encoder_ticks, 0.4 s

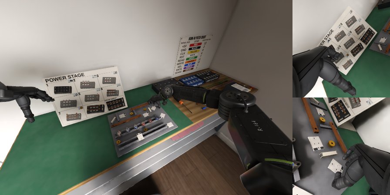R joints 85 34 -105 70 110 -37 -28, 628 -131 21, 0 0 -100, 59 81 0, 23, tips 13 15 90, 13 64 92, 5 37 62, -8 34 55, -18 33 50. L joints 150 85 -122 127 85 -81 42, 425 332 282, 0 0 -100, -100 0 0, 81, tips 13 10 103, 18 -89 104, 3 -90 105, -11 -90 102, -24 -88 86. Torso joints 714. Base. Camera 138 -10 541, 75 -10 -65, -13 -99 0
3013,2436,851,2846,3297,1630,1728,23,13,15,90,13,64,92,5,37,62,-8,34,55,-18,33,50,3750,3016,655,3493,3021,1127,2524,81,13,10,103,18,-89,104,3,-90,105,-11,-90,102,-24,-88,86,714,0,0,2048

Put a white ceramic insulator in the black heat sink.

3004,2425,834,2832,3314,1650,1711,23,13,14,90,14,64,91,5,37,63,-8,34,55,-18,33,50,3752,3014,656,3492,3023,1126,2523,81,13,10,103,18,-89,104,3,-90,105,-11,-90,102,-24,-88,86,712,0,0,2048
